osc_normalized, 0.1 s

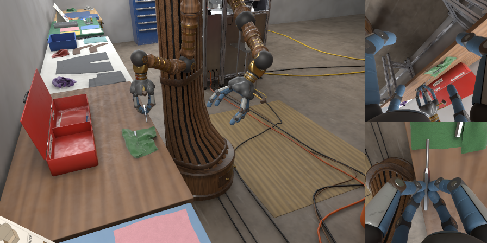R -30 -582 923, 0 -1 -100, -100 5 0, 11, tips 0 -14 176, 16 3 177, 3 16 177, -14 -3 177. L 404 -544 993, -43 -40 -81, 69 -72 -2, 160, tips 0 89 179, 90 0 179, 0 -90 179, -90 0 179. Base. Camera 779 -1599 1599, -43 75 -51, 88 48 -3

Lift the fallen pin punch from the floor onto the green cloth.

[-0.004, -0.001, -0.001, -0.001, -0.003, 0.000, 1.00, 0.000, 0.000, 0.000, 0.000, 0.000, 0.000, 0.000, 0.000, 0.000, 0.000, 0.000, 0.000, -0.008, 0.003, 0.003, -0.002, -0.004, 0.001, -0.63, 0.000, 0.000, 0.000, 0.000, 0.000, 0.000, 0.000, 0.000, 0.000, 0.000, 0.000, 0.000, 0.087, -0.089, 0.004]
